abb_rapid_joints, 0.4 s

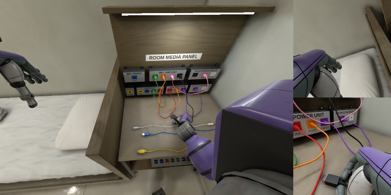R joints -7 15 8 117 -24 -60 102, 358 -378 798, 53 4 -85, 15 -99 5, 6, tips 18 31 107, 18 60 109, 6 43 74, -10 40 66. L joints 98 45 -50 122 63 -107 61, 468 153 1187, 0 0 -100, -100 0 0, 96, tips 15 12 123, 21 -106 124, 4 -106 125, -13 -107 122. Torso joints 484. Base. Head -27 46. Camera 130 -36 1376, 62 -31 -72, -45 -89 0
T_ROB_R: MoveAbsJ [-7.1,14.8,7.7,116.5,-23.9,-60.0,102.0], vmax, fine, tool0;
T_ROB_R: g_MoveTo 5.9;
T_ROB_R: Set_thumb [18.4,30.6,106.9];
T_ROB_R: Set_index [18.5,59.6,109.1];
T_ROB_R: Set_middle [6.4,43.5,73.9];
T_ROB_R: Set_ring [-9.9,40.0,65.9];
T_ROB_L: MoveAbsJ [97.9,45.0,-49.7,121.6,63.0,-107.4,60.6], vmax, fine, tool0;
T_ROB_L: g_MoveTo 96.0;
T_ROB_L: Set_thumb [15.1,12.0,123.1];
T_ROB_L: Set_index [21.1,-105.7,124.2];
T_ROB_L: Set_middle [4.0,-106.2,125.3];
T_ROB_L: Set_ring [-12.5,-106.9,121.5];
Set_torso [483.7];
Set_base [0.0,0.0,0.0];
Set_head [-26.8,45.8];

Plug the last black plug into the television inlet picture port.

T_ROB_R: MoveAbsJ [-7.2,14.8,7.7,116.4,-24.0,-59.9,102.0], vmax, fine, tool0;
T_ROB_R: g_MoveTo 0.0;
T_ROB_R: Set_thumb [19.2,45.7,99.8];
T_ROB_R: Set_index [21.6,43.9,100.1];
T_ROB_R: Set_middle [6.4,43.5,70.9];
T_ROB_R: Set_ring [-9.9,40.0,62.9];
